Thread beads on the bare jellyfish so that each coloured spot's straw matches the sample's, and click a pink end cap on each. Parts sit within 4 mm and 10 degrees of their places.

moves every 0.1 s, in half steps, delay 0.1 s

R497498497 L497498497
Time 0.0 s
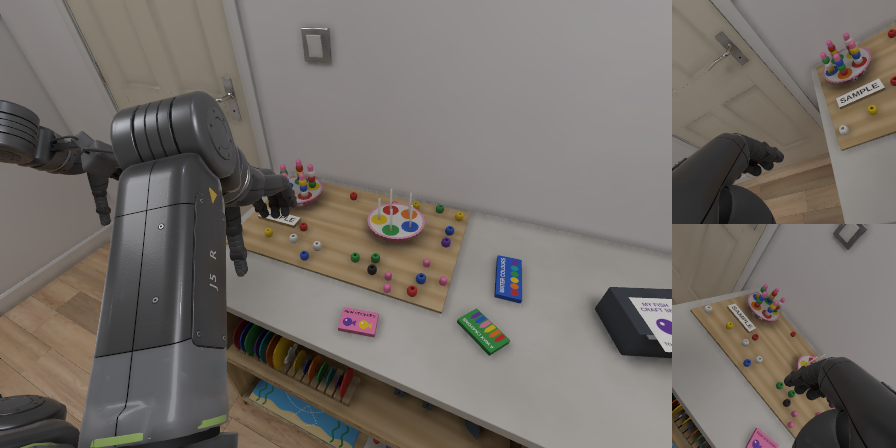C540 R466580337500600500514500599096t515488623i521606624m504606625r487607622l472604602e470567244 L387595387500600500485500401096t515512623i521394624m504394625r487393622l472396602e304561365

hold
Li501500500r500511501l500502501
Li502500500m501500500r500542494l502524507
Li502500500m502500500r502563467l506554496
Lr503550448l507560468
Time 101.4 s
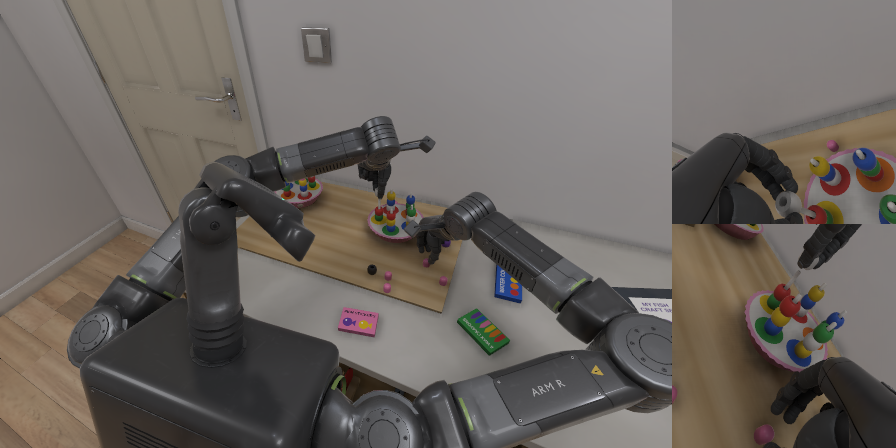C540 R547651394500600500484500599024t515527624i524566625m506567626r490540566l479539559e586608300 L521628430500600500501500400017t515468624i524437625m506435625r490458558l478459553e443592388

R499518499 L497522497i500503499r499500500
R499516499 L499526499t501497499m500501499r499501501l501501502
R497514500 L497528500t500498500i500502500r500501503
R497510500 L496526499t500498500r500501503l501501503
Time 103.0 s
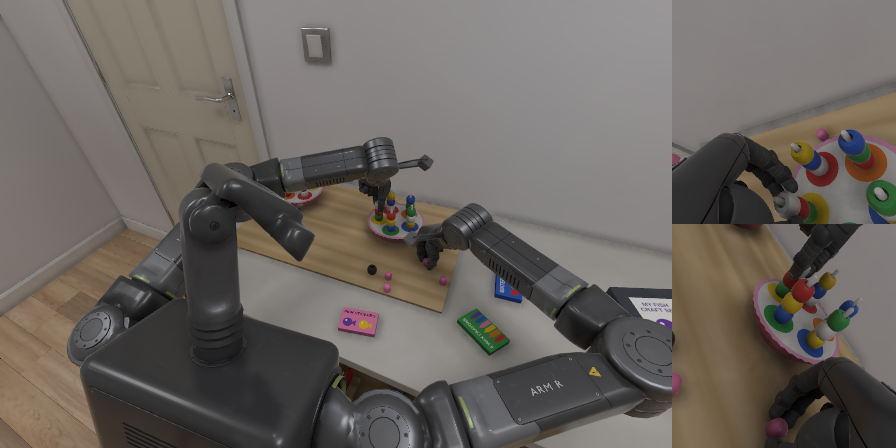C540 R547658394500600500484500599013t515533624i524561625m506561625r490540566l479539559e586611300 L521639430500600500501500400021t515471624i523436626m506434626r490459562l478460556e442597391

Rt501508498i499495499m500496499r500500498l500500498 L485436490500506500500t500501500i500498500r500500502l500500501
Rt501511497i499494498m500495498r500500497 L469424475500514500500t500501500m500501500l500500502
Rt501509497r500500497l501500497 L458430463500524500500r500500502
R496496499t501507498i500496499m500497499r500500497 L459454453500530500500t500501500r500500502e437474519
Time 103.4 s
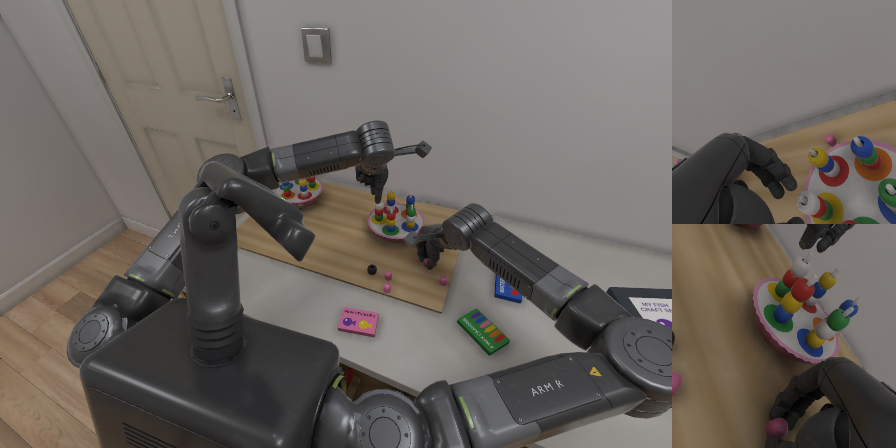C540 R547658394500600500484500599011t515534624i523560625m506559625r490540564l479539558e586611300 L518627427500600500495500400024t515472624i524433626m506432626r490459563l478460557e438590390

Rt501506498m500498499r500500497l501501498 L464478447499534499500l501500501e436486518
Rt500505499r500500497l500500498 L470494444499536499500e446496519
R499484499t500502500i499498500m500499500r500501498l500500498 L477508442500536500500r500501501e453506517
R499460501i499498499l500501499 L482512442500536500500l500501501
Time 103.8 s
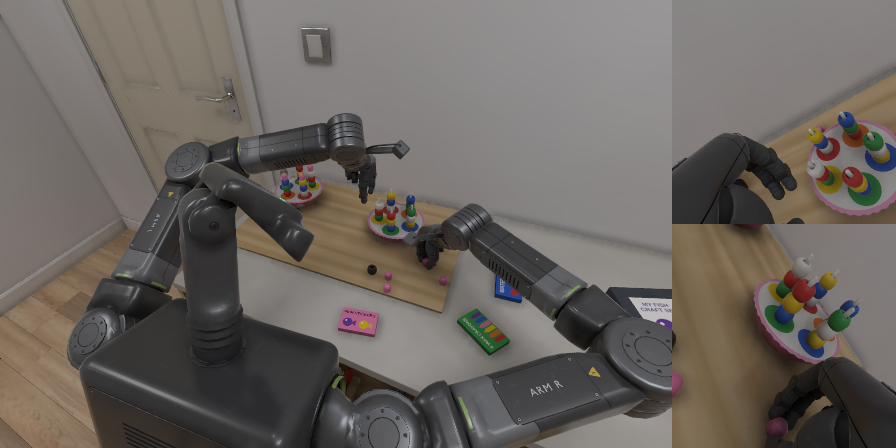C540 R547658394500600500484500599011t515534624i524560625m506559625r490540561l479540555e586611300 L510621416500600500471500404025t515473624i524433626m506433626r490459565l479460558e423586395

R494436513r500502500l500501500 L487520443499536501500
R489418533l500500501 L491524444497536500500
R483414552t501502499i500499500m500500499r500500502l500499502 L497528444499536499500
R481420566m500501500e469456571 L499532443500536500500
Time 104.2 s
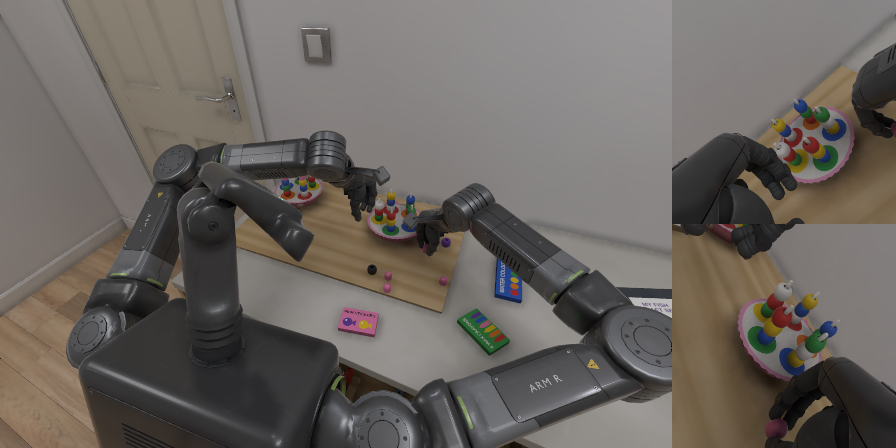C540 R546645398500600500484500599012t515533625i524560625m506559625r490541560l479541554e585606304 L507625404500600500445500416025t515473624i524433626m506433626r490460566l478461559e416589398

R480430573t500501500i500499500r500499502l500499502 L505534443500536500500
R479438575t500503499i500498499m500499500 L509540441500538500500
R480458565t500504499m500498499l501500500 L515544441500536500500e509528508
R485478548r499501499 L520548441497536500500e516528506
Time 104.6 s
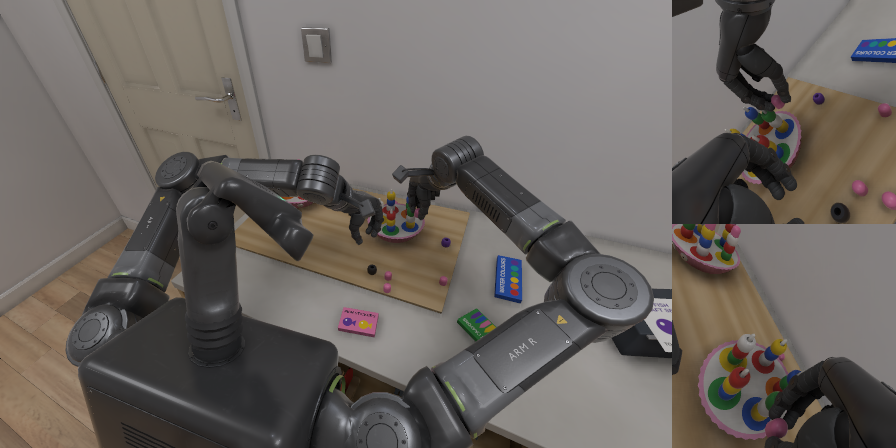C540 R542630413500600500483500599013t515533624i524560625m506560625r491540562l478539556e577598319 L509634391500600501424501435025t515473624i524433626m506433626r490460566l478461559e415595400

R493492526t501505499i499497499m500498499l500501499 L528550442497536500500
R498496509t501506498i499496499m500497499r500501498l500501498 L534552447500532500500
Rt501507498r500501497 L531548458501524499500
Rl500501498 L524538473499516499500
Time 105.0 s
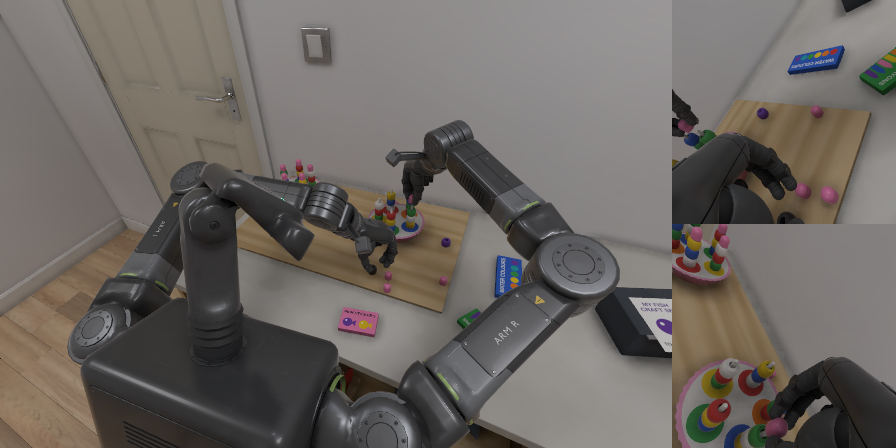C540 R540628421500600500484500599011t515534624i524560625m506559625r490541561l478540555e573597326 L515645379500600500410500457025t515473624i524433626m506433626r490460566l478461559e420601401

R496498499r500501498l500501498 L513522488499508499500
Rt501504500i499497500m500499500
Rl501500500
Rt501503499r500499501l501499501
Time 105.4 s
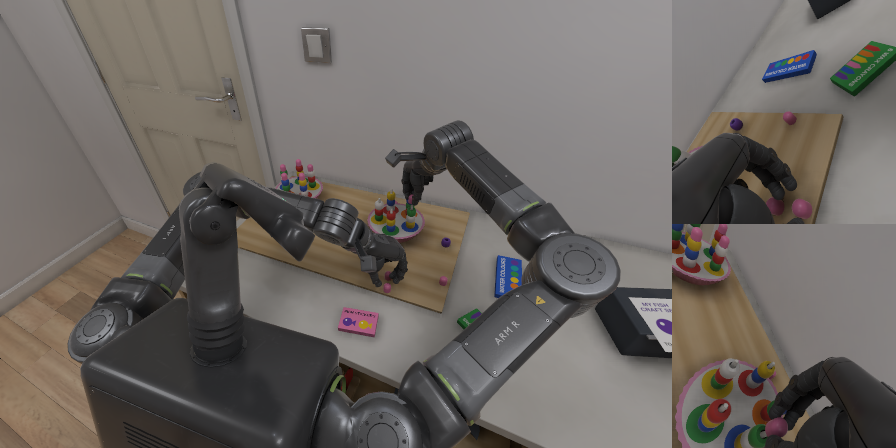C540 R540628421500600500484500599011t515534624i524560625m506559625r490542558l478541553e573597326 L519651376500600500407500464025t515473624i524433626m506433626r490460566l478461559e424606401

Ri500497499 L499498499
R499502499t500502499i500498499r500499502l500499502
R500510500r500500502
R500512500t500501500m500501500r500500502l500500502
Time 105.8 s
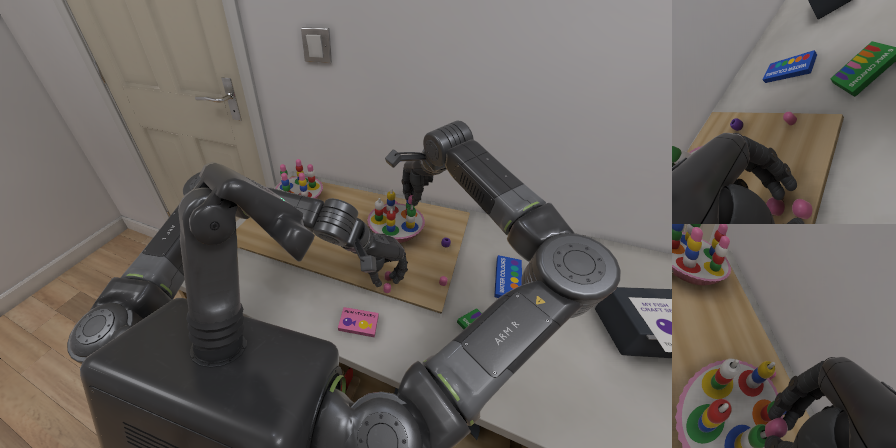C540 R540628421500600500484500599012t515533624i524560626m506559625r490541560l479540554e573597326 L519651376500600500407500464025t515473624i524433626m506433626r490460566l478461559e424606401

R499510499r500500502
R497510497i500499500r500499502l501500502
R499510499m500499500
R499506499
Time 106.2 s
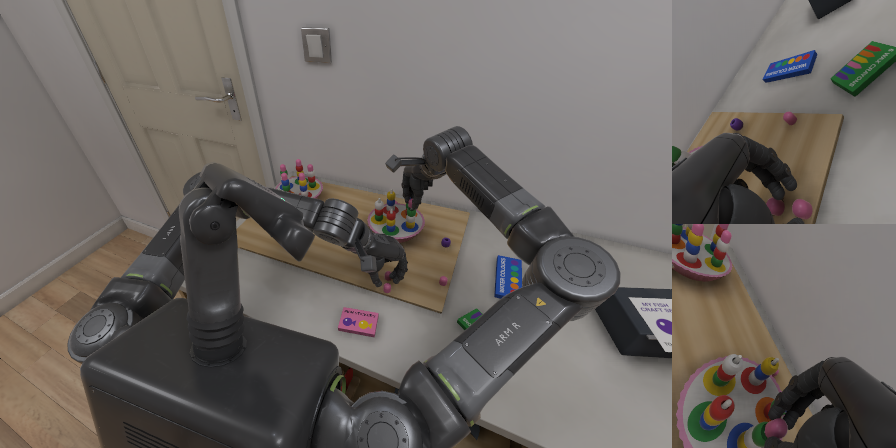C540 R540631421500600500484500599013t515532624i524560626m506560625r490541562l479540556e574598325 L519651376500600500407500464025t515473624i524433626m506433626r490460566l478461559e424606401

Rr500500501
hold
Rl500499501
R499498499t500501500
Ri500499500
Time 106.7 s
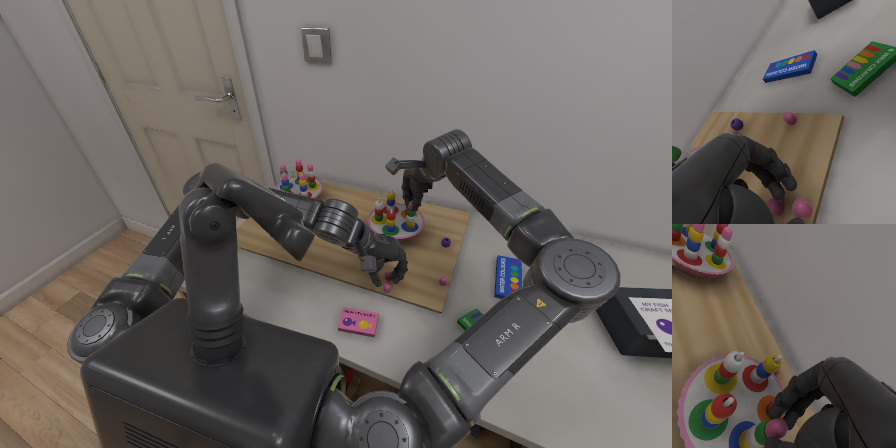C540 R541632421500600500484500599013t515532624i524560626m506560625r490540564l479539558e574599325 L519651376500600500407500464025t515473624i524433626m506433626r490460566l478461559e424606401

R499500499t500501500i500499500l500501499
Rt500499500i500501500m500501500
Rt500498500i500502500m500502500
R496488499t500497500i500503500m500503500
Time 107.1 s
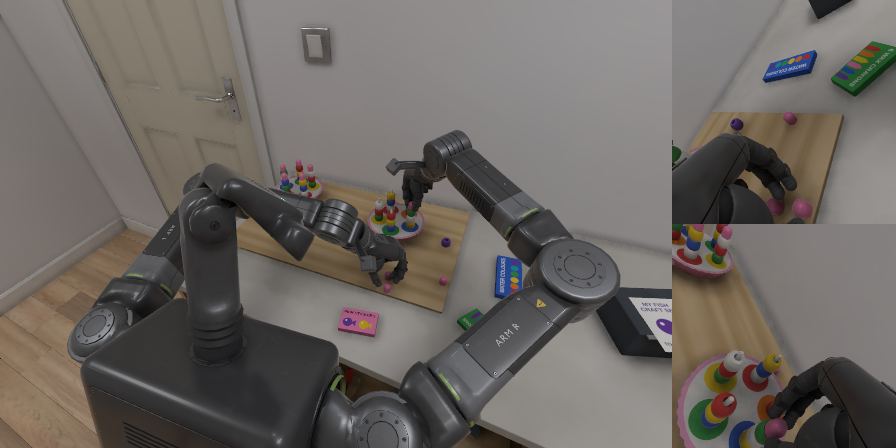C540 R541633421500600500484500599014t515532625i524561626m506560625r490540564l479540557e574599325 L519651376500600500407500464025t515473624i524433626m506433626r490460566l478461559e424606401

R496472499i500503500m500503500e491482508
R496468499r500500501l500500501
Rr500500502
R497496500l500500501
